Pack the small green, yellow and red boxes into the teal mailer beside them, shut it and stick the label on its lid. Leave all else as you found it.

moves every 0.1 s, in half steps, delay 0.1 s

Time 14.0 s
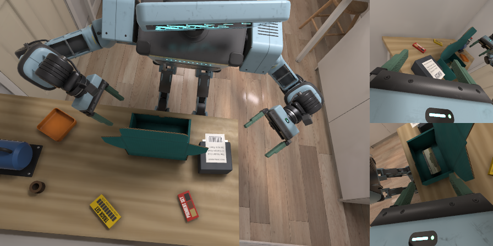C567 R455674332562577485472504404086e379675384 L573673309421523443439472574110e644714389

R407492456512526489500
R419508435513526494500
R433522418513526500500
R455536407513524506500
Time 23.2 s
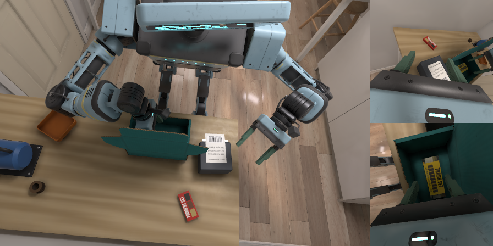C567 R492698327536593491492493401066e408686347 L565676297439551439422475558079e652694368

R465468511 L475506468518482477500
R440480516 L471506467520478473500
R417494521 L465506465524474468500
R405498525 L463504466526470467500e412442392
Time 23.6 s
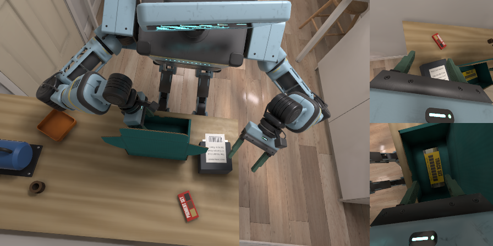C567 R482693330536593491492493401066e401682352 L560677290460569440410483541079e641689346

R401498524 L464504469527466465500e417420407
R406498523 L467502474525464464500e417412421
R413500521 L465502478524464466500e417412434
R431500517499500502500 L463502479524464468500e416400448
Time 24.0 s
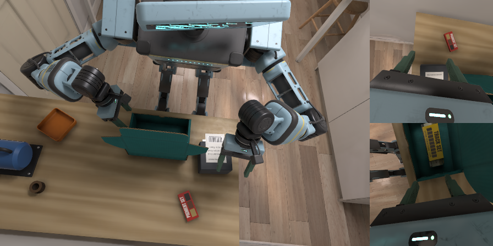C567 R461692335536593491492493401066e385679372 L552678283495586450401502515079e622674325

R456498511 L464504482524462468500e422390463
R477498505e489484526 L463504483521460469500e411386476
Re497490509 L459508484520458473500e400404483
Re499494504 L448514480520456479500e386434489
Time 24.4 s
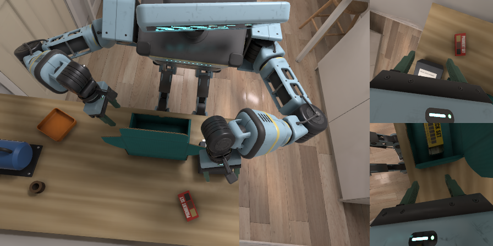C567 R453692337535593491492493401066e378675385 L545679280524591466403523491079e603651317

L438530477517456487500e379462495
Re501500498 L432548464504468506500e411482500
L431562454494484525500e455498502
L442568447486498535500e492516497
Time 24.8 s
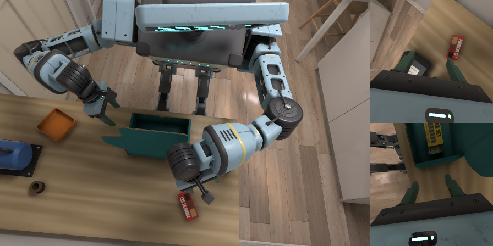C567 R452692337535593491492493401066e378675385 L530686273537592485411530464079e580641315

L451572445481506538500
L465558454483508532500
L477542469488508523500
L489520484494504513500
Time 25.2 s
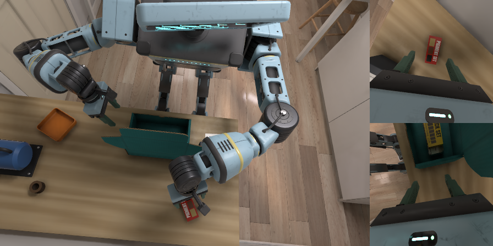C567 R452692337535593491492493401066e378674385 L521699263514596474406505465079e580647314

L496508494498502506500
L501500498
hold
hold
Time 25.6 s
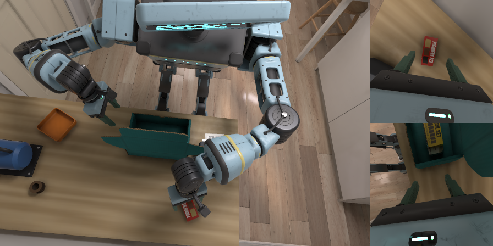C567 R452692337535593491492493401066e378674385 L520701261510596472406500466079e581649314

hold
L504520495500498500500
L510538491500496500500
L513552487500494500500
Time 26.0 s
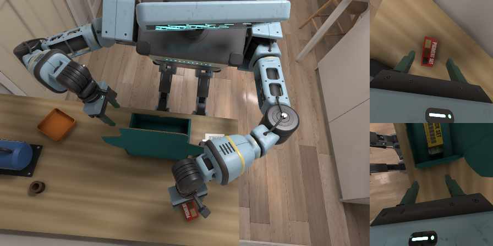C567 R452692337535593491492493401066e378674385 L520703261510596472406500465079e581650314

L511554485500494500500
L509550486
L506544489
L505538491
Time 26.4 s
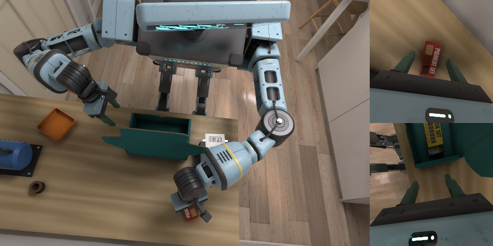C567 R452692337535593491492493401066e378674385 L522714257511596473407500462079e581656313

L505530491498500499462
L502518494
L501508498
L500502500
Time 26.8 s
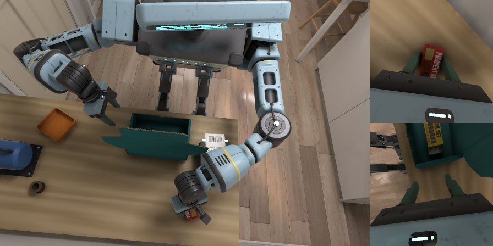C567 R452692337535593491492493401066e378674385 L523720256511595472407500462049e581659313

hold
hold
L500480500500500500495
L504458501
L525438506
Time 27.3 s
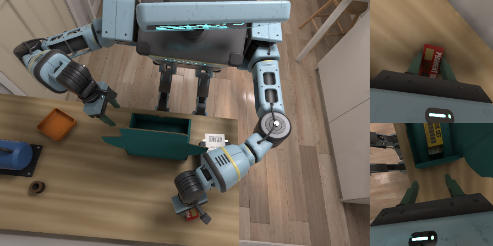C567 R452692337535593491492493401066e378674385 L523719256511595472407500462044e581659313

L550432515502500501504
L571430522
L582434526
L584438526e586462521
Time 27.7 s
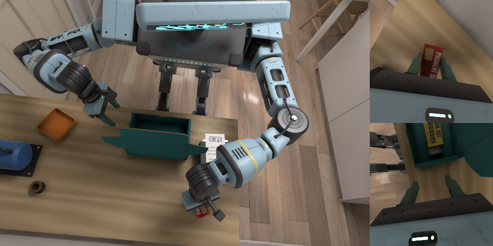C567 R452692337535593491492493401066e378674385 L533705259511595472407500463043e592651314

L586438527e585462529
L588438528
L586438527
L582440526
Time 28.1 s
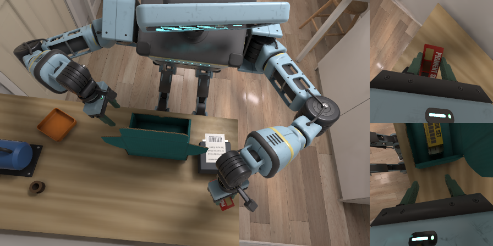C567 R452692337535593491492493401066e378675385 L551691265511595472407500463043e611644320

L576444524
L559456518
L542470512
L521486505
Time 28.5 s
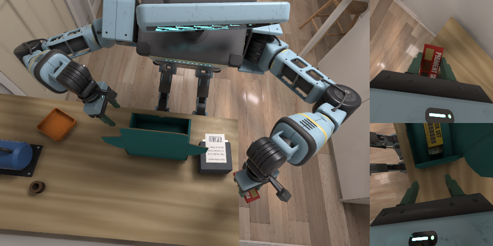C567 R452692337535593491492493401066e378674385 L567679270511596473407500463043e625640328

L506496502
hold
hold
B499500500
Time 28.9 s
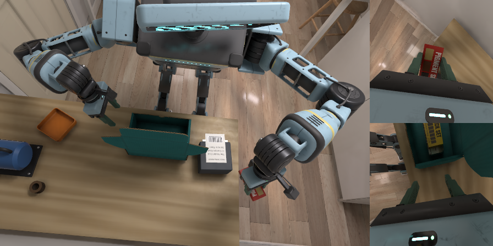C567 R452692337535593491492493401066e378674385 L570678271511596473407500463043e626640329

B493497500
B482492500
B468487501
B457482502
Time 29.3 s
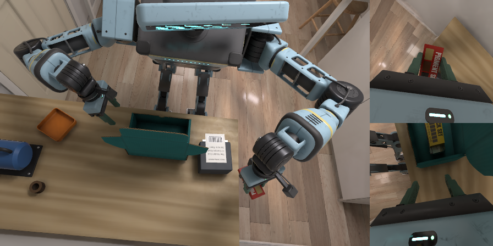C567 R452693339535593491492493401066e377675388 L569678274511596473407500462043e625640332

B449478502
B446476502
B445476501
B447477501
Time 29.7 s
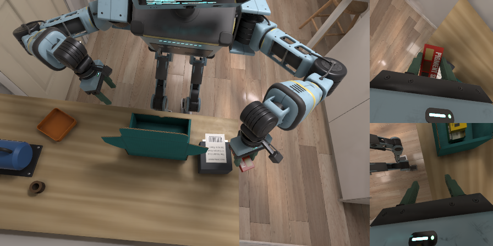C567 R445692361535593491493493401066e370674409 L563678297511596473407500462043e619640355

B453480501
B462484502
B474489501
B487495501
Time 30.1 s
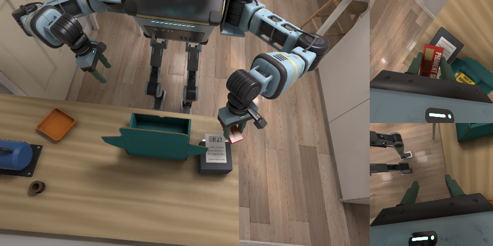C567 R438692383535593491493492401066e363674430 L556677319511595473408500462043e612639377

hold
hold
hold
hold
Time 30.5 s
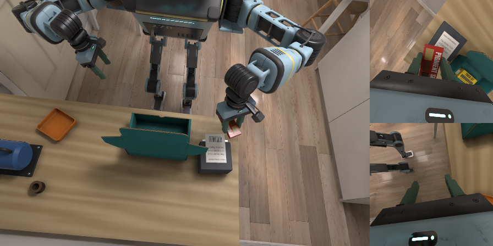C567 R437692386535593491493493400066e362674433 L556678322511596473408500461043e611640380

L499498502
hold
hold
L491502501500512500500
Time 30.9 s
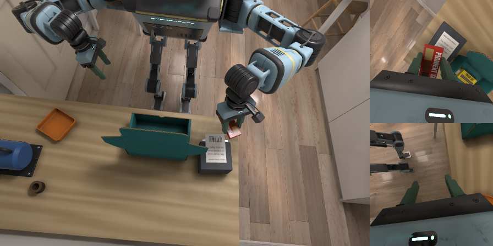C567 R437692386535593491493493400066e362674433 L556678321511596473408500462043e611640380

L482504504498524499500
L470508507498536499500
L461512508498548499500
L455512508498554499500
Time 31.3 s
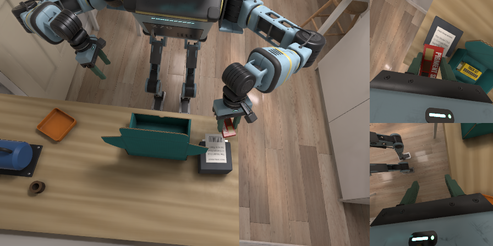C567 R437692386535593491493493400066e362674433 L551679323506595470402501482043e612640380

L453510507497554501500
L451512509497554501500
L451512509496556499500e492508493
L449512508496556499500e488504492
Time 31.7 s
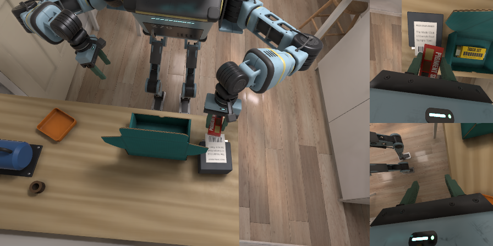C567 R437692386535593491493493400066e362674433 L542681324495595469402501517043e611643379

L445512507498554499500
L443512506498554499500
L441510505496556499500
L437512506496556499500
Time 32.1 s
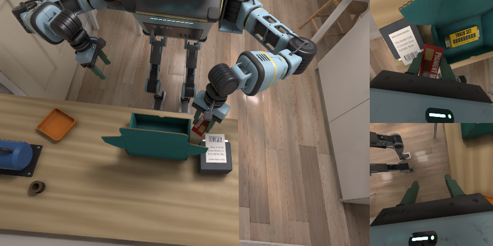C567 R437692386535593491493493400066e362675433 L529684326483594472420504560043e607645376

L432512507499554497500
L431512504499554497500
L427514505498554499500
L423516504498554499500
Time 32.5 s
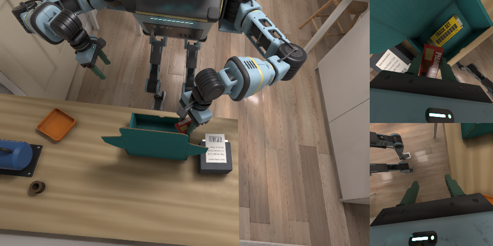C567 R437692386535593491493493400066e363675433 L514687327475595479452506587043e598648371

L419516502499554497500e433506480
Re499498502 L417516503499554497500
L418518504499552497500
L435520504501540498500
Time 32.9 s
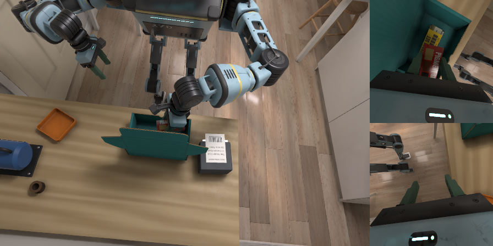C567 R437693386535593491493493400066e362674434 L496691327471595491490507599043e583650366

L454508499498528499500
L478506501499514502500
L494502500499504502500
hold
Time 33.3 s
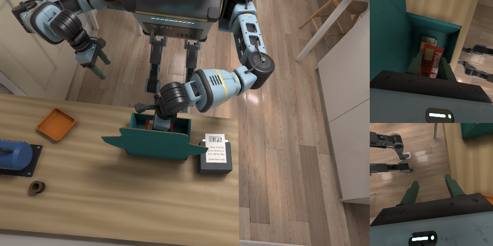C567 R437692386535593491493493400066e362674433 L488693328470595496508507599043e573653364

hold
L499514497
L499530491
L498546487501502498500
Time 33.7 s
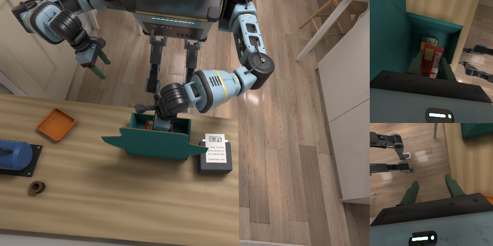C567 R437692386535593491493493400066e362674433 L488694327469595496508507599043e573653364

L499552485
L498548487
L499536491
L499526496
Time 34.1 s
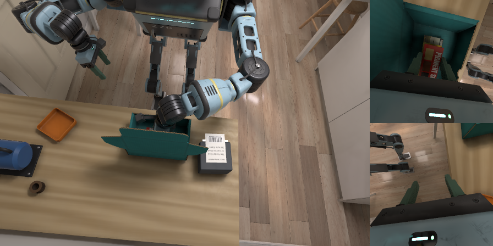C567 R437692386535593491493493400066e362674433 L487705324470595496509507599043e571659364

L500520500500500500516
L500512500
hold
hold
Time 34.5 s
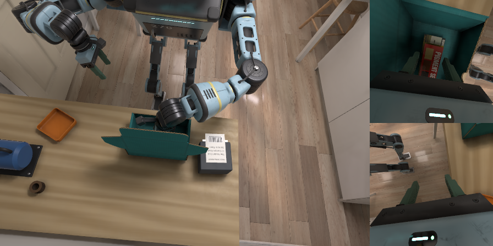C567 R437692386535593491493493400066e362674433 L487709324470595496509507599059e570661364

hold
hold
R501488484499500497489 L501482504e501482498
R502476463 L500458506
R503462440497500495500 L503432509
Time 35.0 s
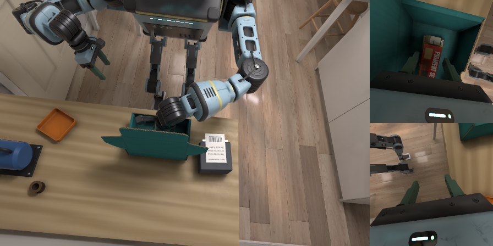C567 R438691383536593490493492401058e363675432 L487706324470595496509507599059e570660364

R506452420496500492500 L508416513499500502496
R509446410495502490500 L532416511501496504500
R513446405496502488500 L561424508502494507500
R516448402496500486500 L578432501501492509500
